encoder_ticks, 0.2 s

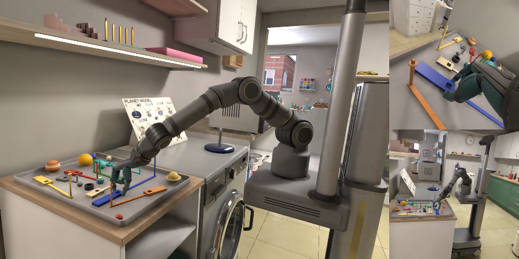R joints -47 50 2 74 -45 29 88, 497 430 16, 0 24 -97, 100 0 0, 14, tips 13 19 104, 13 56 105, 5 37 62. Torso joints 526. Base. Camera -21 922 348, 46 -87 -18, -88 -48 5
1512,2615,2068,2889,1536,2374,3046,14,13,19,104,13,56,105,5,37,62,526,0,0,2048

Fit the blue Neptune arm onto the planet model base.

1510,2611,2066,2890,1535,2375,3048,0,14,39,100,16,38,99,5,37,59,526,0,0,2048
